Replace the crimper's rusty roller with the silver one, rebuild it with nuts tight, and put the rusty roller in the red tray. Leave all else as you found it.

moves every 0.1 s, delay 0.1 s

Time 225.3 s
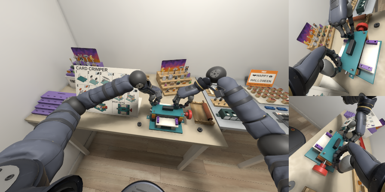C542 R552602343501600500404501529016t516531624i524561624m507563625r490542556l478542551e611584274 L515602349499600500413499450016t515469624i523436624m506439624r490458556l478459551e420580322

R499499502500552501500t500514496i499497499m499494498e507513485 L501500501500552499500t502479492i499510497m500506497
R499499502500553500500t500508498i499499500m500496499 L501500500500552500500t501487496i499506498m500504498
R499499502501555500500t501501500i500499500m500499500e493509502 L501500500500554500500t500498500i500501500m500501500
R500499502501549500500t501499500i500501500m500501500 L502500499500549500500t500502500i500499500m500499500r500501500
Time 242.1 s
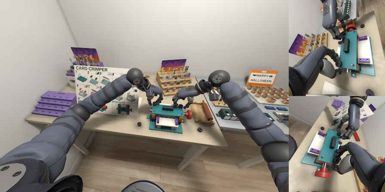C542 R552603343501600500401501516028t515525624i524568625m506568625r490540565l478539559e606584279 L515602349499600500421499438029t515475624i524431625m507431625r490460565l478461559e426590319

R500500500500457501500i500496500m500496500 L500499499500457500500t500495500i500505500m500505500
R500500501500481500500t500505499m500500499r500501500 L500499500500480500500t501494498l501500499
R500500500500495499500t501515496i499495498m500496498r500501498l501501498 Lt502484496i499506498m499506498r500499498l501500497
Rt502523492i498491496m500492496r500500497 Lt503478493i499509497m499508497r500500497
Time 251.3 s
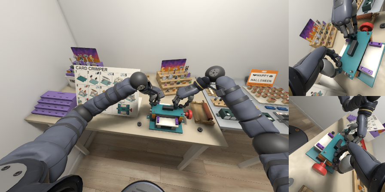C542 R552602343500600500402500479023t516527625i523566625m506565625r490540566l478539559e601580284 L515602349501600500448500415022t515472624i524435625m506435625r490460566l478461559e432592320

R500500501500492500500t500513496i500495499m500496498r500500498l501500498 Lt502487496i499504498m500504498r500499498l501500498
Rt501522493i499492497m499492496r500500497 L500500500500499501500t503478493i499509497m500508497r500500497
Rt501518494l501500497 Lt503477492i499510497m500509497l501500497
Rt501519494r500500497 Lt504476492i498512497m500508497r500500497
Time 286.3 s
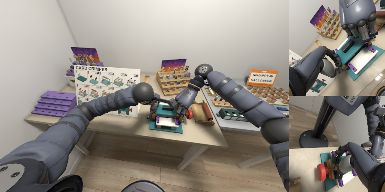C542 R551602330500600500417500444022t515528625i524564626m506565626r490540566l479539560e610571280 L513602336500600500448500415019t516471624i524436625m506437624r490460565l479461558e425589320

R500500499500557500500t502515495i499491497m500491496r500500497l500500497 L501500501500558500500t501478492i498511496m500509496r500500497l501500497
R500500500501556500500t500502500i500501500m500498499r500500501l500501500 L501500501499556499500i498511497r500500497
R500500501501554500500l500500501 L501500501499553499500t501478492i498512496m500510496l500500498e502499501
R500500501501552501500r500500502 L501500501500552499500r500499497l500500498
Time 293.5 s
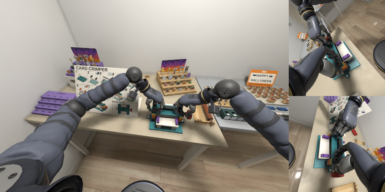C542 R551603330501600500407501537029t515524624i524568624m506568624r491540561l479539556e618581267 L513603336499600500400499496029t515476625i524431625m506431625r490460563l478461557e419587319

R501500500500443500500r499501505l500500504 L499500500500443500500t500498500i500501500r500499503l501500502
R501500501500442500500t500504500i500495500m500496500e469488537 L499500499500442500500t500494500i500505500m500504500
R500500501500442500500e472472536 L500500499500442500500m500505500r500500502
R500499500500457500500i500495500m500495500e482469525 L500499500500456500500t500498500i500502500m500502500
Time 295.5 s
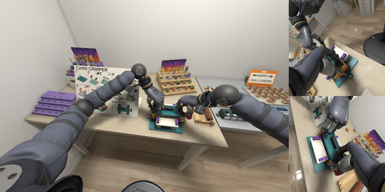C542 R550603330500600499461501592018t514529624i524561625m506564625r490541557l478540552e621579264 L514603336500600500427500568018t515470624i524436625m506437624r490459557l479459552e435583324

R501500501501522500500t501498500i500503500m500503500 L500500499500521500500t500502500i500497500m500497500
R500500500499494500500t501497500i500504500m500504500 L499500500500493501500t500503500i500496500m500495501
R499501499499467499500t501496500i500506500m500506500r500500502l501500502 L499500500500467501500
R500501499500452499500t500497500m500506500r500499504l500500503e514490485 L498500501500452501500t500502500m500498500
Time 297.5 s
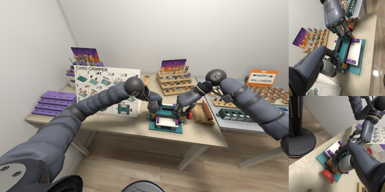C542 R551603330501600499400501502018t514531623i523564624m506564625r490540563l479539557e619573269 L513603336498600500408498460018t516470624i524436625m506438624r490460562l479461556e419587318

R498499500501552500500t503522492i499490497m499488495 L501500501500553499500t500480493i498511497m500508497r500500497l500500498
R498499500500550500500r500500497l500500498 L501500500500551499500t500479492r500500497l500500498
R498500501501548500500t503521493i499491498m500489496l500500498e501512493 L501500500499549499500t500480493
R498500501501549500500t502511497i499496499m500495498r500500499l500500499e488531504 L501500500499550500500t500491497i499505498m500504498r500500499
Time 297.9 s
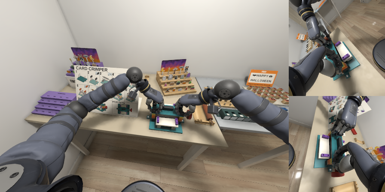C542 R550603330501600499430501571017t514531623i523563624m506564624r491540560l479540554e624574261 L513603336499600500407499536016t516469623i524436625m506439624r491460559l479461554e427585322

R499500501500553501500t501500500i500501500m500501500r500500501l500500501e480528515 L501500500500553500500t500501500i500500499m501500500r500500502l500500501
R499499502500544501500t501499500i500503500m500502500 L501500500500543500500t500502500i500498500m500498500
R499499502501522500500t501498500i500504500m500503500 L500499500499521500500t500503500i500497500m500497500r500500501
R499500500500494499500t501499499m500503500r500500501 L500499500500493500500t499503500i500497500m500496500e491494501
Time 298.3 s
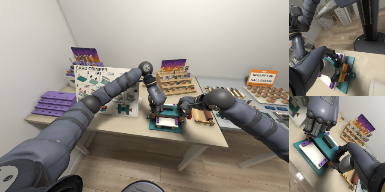C542 R550602330499600500488500599022t514528624i523565624m506565624r491540561l479540555e618581266 L514603336500600500448500586021t517472624i524434625m506437624r491460560l479461554e439581326

R500501499499467499500i500501500 L500500500500467500500
R501501499499452499500i500499500m500503501 L499500500500452500500m500497500r500500501l501500501
R501500499500448500500m500501500 L498500500500448500500t499501500i500499500m500497500r500500502l500500502
R501499500500447501500 L498500500500448500500t499501501i500499501m500497501
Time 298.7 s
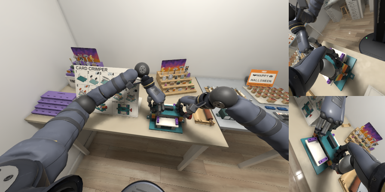C542 R550603330501600499441501581025t515527623i523566624m506568625r491540561l479540555e622579262 L514603336499600500413499549027t516474624i524432625m506433624r491460561l479461555e425582322

R501500500500447501500 L499500500500448499500t499502501r500500502l500500502e476512487
R501500500500447501500t500498501i500502500m500501500r500500502l500500502 L500500500500447499500i500499500r499500502e492522487
R501500500500445500500t500497501 L500501500500445500500l500500502e503520492
R501500500500444500500t500498501i501502501m501500501r499500504l500499504 L499501500500444500500t500497500i500502500m500502500r500500503l500500503
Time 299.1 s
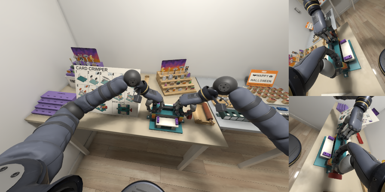C542 R551603330500600499401500514026t515526624i523567624m506568624r491540562l479540556e616579271 L513603336500600500404500472030t515476625i524431625m506431625r490460563l479461557e420589318

R501500501500443500500t500503501i501498501m501497501e469490536 L499500499500443500500t500494500i500504500m500505500
R500500501500442500500m500496501e470477535 L499500499500442500500t500494500i500505500
R500500500500459500500t500502500i500498500m500498500e481474524 L500500500500458500500i500501500m500501500
R501499500500483500500t500508498i499496499m500496499 L501500500500482501500t501490497i499504499m500503498r500499499l500499498
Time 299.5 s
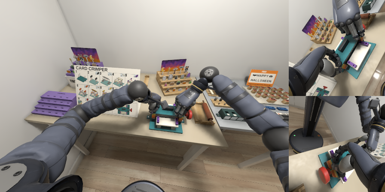C542 R551603330500600500423500436023t515527625i524566625m506565626r490540566l478539559e605571284 L513603335501600500456500410021t514471625i524435625m506436625r490460566l479461560e431592320

Rt501518495i499491498m500492497r500501497l501501498 Lt502481494i499508498m500507497r500500497l501500497
Rt502522493i498489497m499489496r500500497 Lt503476491i498511496m499510496l501500497
R500500500t502521493r500500497l501501497 Lt504477491i498511496r500500497l501499497
R500500500500518499500t502516495i499495499m500491497r500500497 L501499501500518501500t505477492i498511497r500500497l501500497
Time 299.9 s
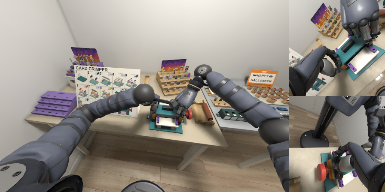C542 R551603330500600500428500431017t515531624i523561625m506564625r490540563l479540557e605570285 L513603335500600500463500407016t513469624i523437625m506438624r491460563l479461557e432592320

R499500500500542499500t501514496m500492497l500500498 L501499502500542501500m500509497r500500497l500500498
R499500499501555500500t501513496m500493497r500500497l500500498e536505465 L501499501500555500500t504477492i499511497m500507497r500500497l500500498
R499500499501557501500t500510497i499497499m500495498l500500498 L501500501499558499500t502480493i499510497m500505498r499500497l500500498
R499500500500554501500t500507498i500498499m500496499r500501497l500501498 L502500500499555499500t500486496i500507498m500502499l500499498
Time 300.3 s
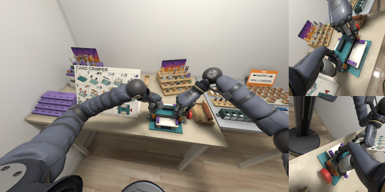C542 R551603330501600500401501486018t516531624i524562625m506564625r490540560l479540555e618572272 L513603336499600500416499446016t516469624i523436625m506439624r491460559l479460554e420589318

R499500500500551501500i500499499l500501498 L502500500500551499500t499490497i500505499m501501500r500499498l500499498e504497503
R500500500500550500500r500501498l500501498 L501500500500550499500t499492498i500503499m501500500
R499500500500548500500t500509498i499498500m500495498r500501499 L501500499500549500500t500494498l500499499
R499501501500547501500t501511497i499496499m500494497e500513494 L501500499500548500500t500495499i500502499m499500500r499499500l500499500
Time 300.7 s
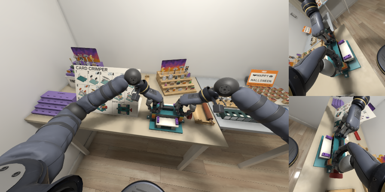C542 R550602330501600500419501559019t515530624i524562625m506565626r490541557l478541552e625570262 L513602336500600500402500520018t514470624i524436625m506437625r491459557l479459552e424586321

R499501501500551500500t500505499i500499500m500497499e485538506 L501500499500551500500t500498500i500501500m500501500
R500500501500556500500t501500500i500501500m500501501r500499501l500500501e474541517 L501500499500555500500t501500500i500500501m501500500r500501500l500501500e540482514
R500500501500542500500t501498500i500503500m500502500 L501499500500541500500t500501500i500498500m500498500r501501500e528480511
R500500501500518500500t501497500i500504500m500503500 Lt499502500i500497500m500497500
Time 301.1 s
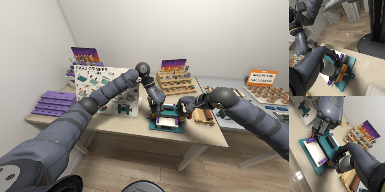C542 R550603330500600500482500598021t514529624i524563625m506565626r490541558l478541552e618583266 L514603336500600500443500582020t515472625i524435626m507437625r490460557l478459552e438580326

R500500500500488499500t501497500i500504500m500504500 L499500500501487500500t499503500i500496500m500496500
R500501500499462499500t500497500m500505501 L499500500500462500500t500504500i500496500m500495500r500500503l501500502
R500501499499450500500t500498500e514490486 L498501500500450500500i500498500r499501504l501501505
R500500499500448501500m500504500e512481493 L499500501500448500500r499500506e464511487
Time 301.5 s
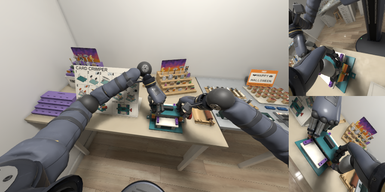C542 R550603330501600499454501589028t515525624i524567625m506568625r490541558l478541553e621581262 L514602336500600500422500562029t515475625i524430626m506432625r491460559l479460553e428583323

R501500500500448501500 L499500501500448500500m500499501
R502500500500448501500 L499500500500448500500r500499503l500500502e479511488
R501500500500446501500i500501500r500500502l500500501 L499500500500447500500r500500502l500500502e491515490
R501500501500445500500m500500501 L500501500500445500500r500500502
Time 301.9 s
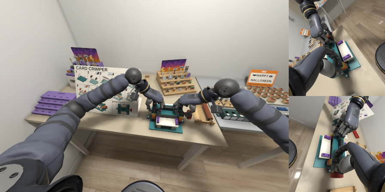C542 R550603330500600500405500530030t515525624i524567625m506571625r490541558l478541553e619578268 L513603336499600500401499488030t515476625i524430625m506431625r490460564l479461557e419588318

R501500501500444500500t500504500i500498500m500497500r500500508l501498507 L499500500500444500500t500496500i500504500m500504500l500500502
R501500500500442500500t500505500i500497501m500495500 L499500500500443500500t500494500i500505500m500505500
R500500500500444500500t500505500m500494500e467484535 L500500500500444500500i500505500m500505500
R500500500500463500500i500497500m500495500r500500501 L500500500501463500500t501493498i499503499m500503499
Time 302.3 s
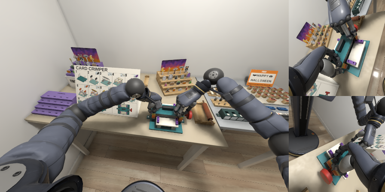C542 R551603330499600500415499448024t515528624i524566626m506568625r490540566l479539559e606574283 L513603336500600499443499418022t515472625i524434626m506435625r490460566l478461559e428590320

R501500500500489499500t500505499m500499499r500500499 L500500500501488500500t502485496i499507498m500506498r500499498l500500498
R500501500500520499500t500513496i499495498m500496498r500500497l500500498 L500500500500519501500t503476492i498510497m499509496r500500497l501500497
R499501500500545499500t501519493i499492497m500493496l501500497 L501500501499545501500t503475491i499511496m499510495r500500497
R499500499500556499500t501515495i499494498m500494498r500500497e536506464 L501500501499556501500i499512496m499509496r500500497l501499497
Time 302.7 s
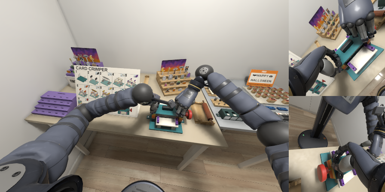C542 R551603330500600500414500449018t515531624i524563625m506565625r490540564l479539559e610575279 L513603335500600500443500418017t515470624i523436625m506438624r490460563l479461557e424589319

R499500499501557500500t502516495i499493498m499493498r500500497l501501497 L501500501500558500500t502479493i499511497m500507497r500500497e480496495
R499500500501555501500r500500497 L501500500500555499500i498510497r500500497l500500498
R499500501500553501500t503517495m499492497r500500497l500500498 L502500500500553499500t502482494i498509497m500505498r500500497l500500498
R499500501500551501500t502516495m500493497r500500497l500500498 L502500500500551499500t502485496i498507498m500504499l500500498
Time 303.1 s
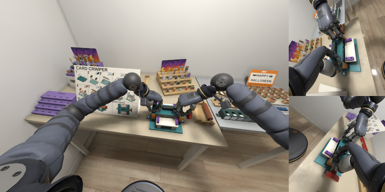C542 R551603330501600500405501530017t515531624i524562625m506564625r490540561l479540555e622575265 L513603336499600500401499488017t514469624i524436625m506438624r490460560l479460554e420587319

R499500501500550500500t502519494i499492498m500492497l500500498e506505488 L501500500500550500500t502487496i499506498m500503499r500499498l500499498
R498500501500550500500t502514496i499494498m500494498e492525499 L501500499500551500500t501491498i499504499m500502500
R499500502500553500500t501504499i500499499m500498499r500500501l500500501e482532510 L501500499500553500500t500497500i500502500m500501500r500500501l500500501
R500500502500552500500t501499500i500502500m500501500 L501500499500551500500t500501500i500499500m500500499
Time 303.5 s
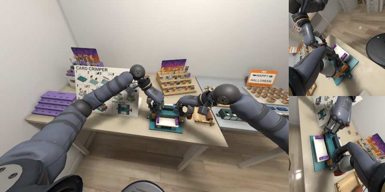C542 R550603330500600500452500588017t515530624i524561624m506564624r490540558l479540553e620583263 L513603336500600500420500560018t514470624i524436625m505438625r490459558l478459552e433583324

R500500501500533500500t501498500i500503500m500502500 L500500499500533500500t499501500i500498500m500498500e525488508
R500499501500509500500t501498500i500504500m500504500 L500500499500508501500t499503500i500497500m500496500
R500500500499480499500t501498500i500504500 L499501500500479501500t499504499i500496500m500495500e480498498
R500501499499457499500m499504500 L499501501500457500500i500498500
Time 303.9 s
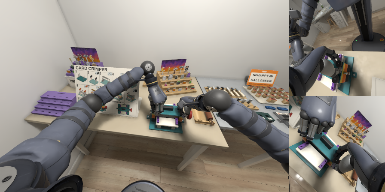C542 R550602330500600500483500599023t515527624i524565624m506566624r490540560l479540554e618584265 L514602336500600500444500583024t514473625i524433625m505435624r490460559l478460554e436580325

R501501499500448500500m499504501 L498500501500448500500r500500501e460512487
R501500499500446501500t500499500i500501501m500501501r500500501l500500501e502498498 L498500500500446500500t501501500i500499500m500498500r500500502l501501502
R501500500500445501500 L499500500500445500500m501498501r500500504l500501504
R501500500500444501500t500499500i500501500r500500502l500500502 L500500501501445500500r500500504l500501504e483518487
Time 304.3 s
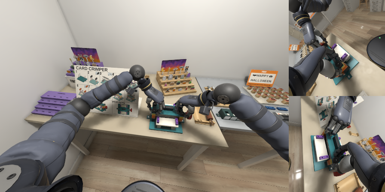C542 R550603330501600500419501559027t516526624i524567625m505569625r491540560l478540555e620582264 L513603335499600499402499520029t514476624i525431625m506432624r490460561l479460555e420584321

R501501501500444500500i500501500r500500502 L500500504501444499500i498499500r500500502l500500502e499523489
R502501503500444500500t499498500r500500502l500500502 L500500508501442499500r500500501e508514496
R501501503500443500500t499504500i500497500m501495500r500500504l501499503e471487536 L500501504500442500500t501496500i499504500m500504500r500500502l500500502e520507503
R500500500500441500500i500496500e472475536 L499500500500441501500i500504500
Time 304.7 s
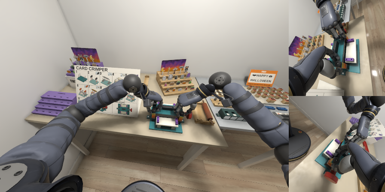C542 R551603330500600500402500478028t515525624i524568625m506568625r491540563l478540557e610579277 L513603336500600499420500440029t514476624i524431625m506431625r490460564l479461558e423591318

R501500499500452500500i500496500e479469529 L499500498501452500500i500504500m500499500
R501500501500476500500i499500500 L499500500501475500500t500497500
R500500501t501512497i499496499m499495498r499500498l500500499 L500500501500492501500t500499500i500501500m499500500
Rt502520493i499492497m499490495r500500497l500500497 Lt501492498i499504499m499504499r500500499l501500499
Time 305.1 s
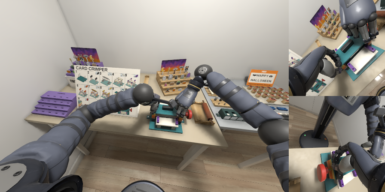C542 R551603330499600500428500430021t515529624i523565625m507565625r491540566l479539559e604571285 L513602336501600500463501407022t515472624i524435625m507435624r490460566l478461560e432592320

Rm499490495r500500497 L499501501t502483495i499508498m499508498r500500497l501500497
R500500500500511499500t501515496i499494499m500490497r500500497l501500497e511492493 L499501501499511501500t502477492i498511497m500510497
R499500499500533499500i499495499m500490497r500500497e527492479 L500501501499532501500m500507497r500500497l501500497
R499500499500550500500r500500497l501501498 L500501501500548500500t502477492i498512496m500508497r500500497
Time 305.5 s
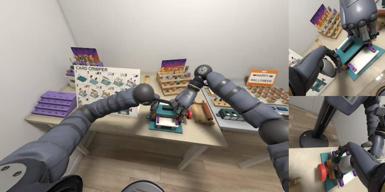C542 R551603330501600500420501440017t515531624i524562624m506564625r490540562l479539556e609569281 L513603336499600500452499412016t516470623i523437625m506440623r490460563l479461557e428591319

R499500500500556501500t501517494i499494498m500490496r500500497l500500498 L500501501500554499500l500500498
R500500500501556500500t502518494l500500498 L501501501500554499500r500500497l500500498
R499500500501554500500r500501498l500500498 L501501501500553500500t501479493m500507498l500500498
R499500501500552501500t501517495l500501498 L501501501499551500500t501481494i499510497m500506498r499499497l500499498
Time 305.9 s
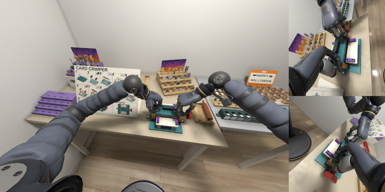C542 R551603330501600500402501519017t515531624i524562624m507564625r491540559l479539553e623570266 L513603336499600500404499471016t516469624i523437625m506440623r491460559l479461554e420588318

R499500501500550501500 L501501500499548499500t500483495l500499498
R499501500500548500500t501514496i499496499m499491497r499501499e505506490 L501501500499547499500t498486496i500508498m500504499
R499501501500549500500t500506499i500498500m500496499r500500499e493526501 L501501499500549499500t497494498i500504499m500501499r500500501l501500500
R500500501500552500500t501500500i500501500m500501500r500499500l500499501e483532512 L501501498500551499500t496501500i499500500m500499500r501501501l500501501
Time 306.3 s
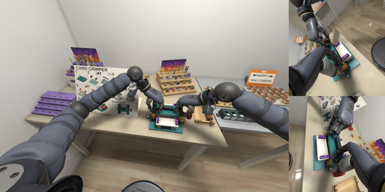C542 R550603330500600500440501580018t515530624i523562624m506564625r490541557l479540551e624574262 L514603336499600500409499541015t522469624i524435625m506441623r490459557l479460552e429585322

R500500501501539500500t500499500i500502500m500502500 L500501498499537500500t495503500i499499500m501496501
Rt500498500i500503500m500503500r500500501 L499501497499517500500t497503500i500498500m501494501
R499500499499490499500t500497499i500504500m500505500 L498500498500493500500t499504500i500496500m500494501
R499500500499469499500 L499499500500472500500i500497500m500496500
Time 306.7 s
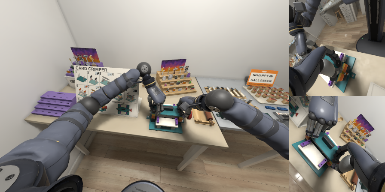C542 R550603330500600500477500597023t515527624i524564625m507566625r490540558l478539552e621578264 L514603336500600500432500574022t517473624i523433625m506437624r491460558l478461553e434584324

R501500500500458500500 L500500501500462500500i500499500m500496500r500500501l501500501
R501500499500455501500 L500500500500460500500t499502500m500497501r500500502l501500503
R501500499500455501500 L499500500500459500500i501500500m500497501l500500503
R500500500500455500500r500500501l501500501 L499500502500459499500r499500502l500500503
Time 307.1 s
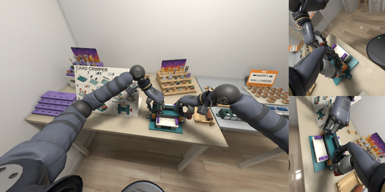C542 R550603330500600500425500566028t515525623i524567625m507569625r491540558l478539552e623577263 L513603336499600500404499526029t517475624i524431626m506432624r491460560l479461555e423586320

R500500501500468500500i500502500r500500502l501500503 L500500504501471499500i498500499r499500502
R501501502500487501500t500499501i500502501r499501504l500499503 L501500506501487499500r500500502
Rr499501504l500499503 Lr500500502
R501502502500500500500i500501500r500500504 Li496498500
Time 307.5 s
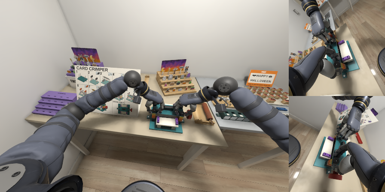C542 R550603330500600500406499535030t514524624i524569625m507569625r490541561l479539555e621578266 L513603335500600499400500494029t516476624i526432625m506431624r490460562l479461557e419587319

Ri500501500r500500502l501500502 Li497497501m500499501
R500501502499488499500r500500502 L499500506500489500500i497498501r500500501l500500501
R501500499500472499500r500500502l500500502 L499500501500478500500t499500500i501500500m500501500r500500503l500500502
R501500498500463500500 L499500499500480500500t499496500i501505500m500505500l500500502
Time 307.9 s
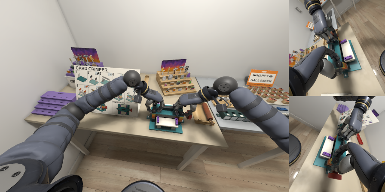C542 R550603330500600500402500522031t514524624i524570625m507569625r490541564l479538558e618578268 L513603336500600500402500482030t516476624i522430625m506431625r490460564l479461558e418587318

R501500499500461500500t501502500i500498500m500499500r500499501l500501502 L499500500500491500500
R501500501500472500500t501505500i500495500m500496500 Li500504500m500505500
Rt500505500i500495500 Lt500497500i500505500m500504500
R500500500500498500500t500505500i500495500m500496500 Li500501500
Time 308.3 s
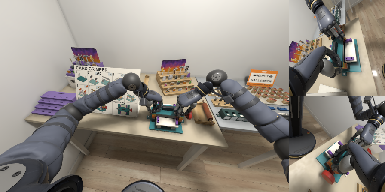C542 R551603330500600500403500476025t515527624i524567625m507567625r490540566l479539560e613577275 L513603336500600500405500469022t515472624i524434625m506437625r490460566l478461559e418587318

Rt500504500i500496500m500498500 Lt500499500i500502500
Rt501512496i499495498m499495498r500500499l500500499 Lt502479493i498512496m500510495r500499498l501500499
Rt503528488i498487495m499486494r500500497l500500497 Lt504464484i497520492m499517491r500500497l501500497
Rt504535483i497484493m499483492l501500497 Lm499516491r500500497
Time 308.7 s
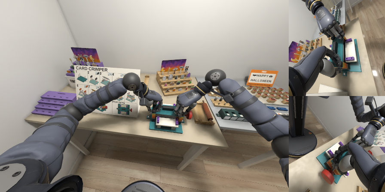C542 R551603330500600500403500475018t515531624i524563625m506566625r490540565l479539559e613577275 L513603336500600500405500469016t515470623i524436625m506440624r490460565l479461559e418587318

Ri497484493m500483492r500500497 L500500499t505466484i497520492m499514493r500500497l501500497
Rt504534483i497482493m500481492r500500497l501501498 L501500498500513501500t506468486i497520493m500511495r500500497
Rl500500498 L501500497500531501500t507467485m500512495r500500497l500500498
R499499499500511500500t504533484i498483494m499482492r500500497l500500498 L501500496500541500500t506468485i496519493m500510495r500500497l500500498
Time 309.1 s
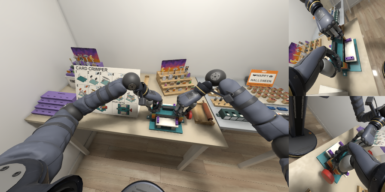C542 R551603330500600500403500476016t515532623i523562624m507565624r490540561l479540556e613577275 L513603336499600500402500483012t515468623i524436625m506444623r491460561l479461555e419586318

R499499499500526500500i497484494l500500498 L501501495499544500500t503471487i497518493m499508496l500500498
R499499498500534500500t504533485m498483493r500501497l500501498 L501501494499545501500t499477491i498516495m500502499r500499497l500499498
R499499499500536500500t503528488i497487495m499486494l500501498 L500501494500545501500t495483494i499514496m501498501l500499498
R499500501501538499500t504525490i498489496r500501498l500501498e517497479 L499501494500533500500t493486495i499512496m501495502
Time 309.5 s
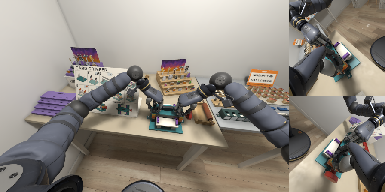C542 R551603329500600499401500514016t514532623i524561625m505564625r490540558l479540553e619578267 L513603337500600500410500544012t522468623i523434626m505447622r491460558l479460553e428584322

R500500502501540499500i498488496m500487495l500501498 L498501493499515500500t491488496i500511497m501494502r499499499l500499499
R500500502500540500500t503528488i497487495m499486494r500501499 Lt490489496
R501500502500540500500t503530487i497486495m499485494 Lt492484495i499514496m500501500r499498499l500499499
R501500502500540499500t504529487i497487495r499501499 Lt494476491i498517494m500508497
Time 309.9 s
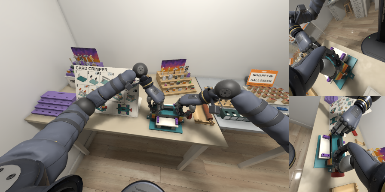C542 R550603330499600499425500566016t514532624i524561624m506564624r490541557l478541551e624577261 L513602336501600500421500561015t519469623i524435626m505442624r490459557l478459551e430584323

R501500502501540499500t506528488m500486494r499501499 Lt496470487i497520493m500510495
R502499502501529499500t508527489i497489496r499502499 Lt495470487i497519493m501509496
R503499503500514499500t510527489m500486494 Li497518493
Rt512527490i497491497 Lt494472488
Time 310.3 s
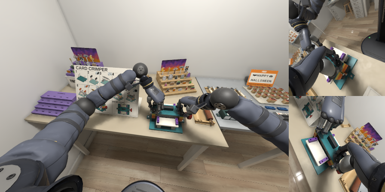C542 R550603329499600500463500593015t509532623i524559624m506565625r490543556l478542551e623577262 L514602336501600500421500561014t519468624i524436625m505443624r490458556l478458551e431584323

Lt493474489i497517494m501507497
Rt513526490m499487495 Lt495479492i498513496m500505498
R504500502500515499500t512526490 L499501498t496490497i499506498m500502499
R504500502500533499500t512525491i498491497m499488495 L500501498500502501500t500501500i501500500m500500499
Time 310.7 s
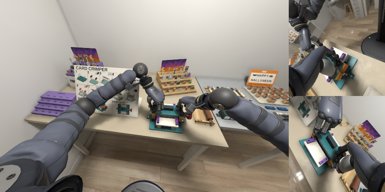C542 R550603330499600500472500596016t513531624i524561625m507564625r489543556l478542551e622577263 L514602336501600500421500561015t519469624i524436626m505443624r490457556l478458551e431584323

R504500501500531499500t509526490i498490496m499487495 Lt500502500i500499500m500498500
Rt506527489i498490496m499485494 L499501497t499503500i500498500m500497500
R506500501500505499500t507527489 Lt499503500i499497500m500496501
Ri498492497m498485493 Lt498507500i499493499m501488501r500502502l500501501
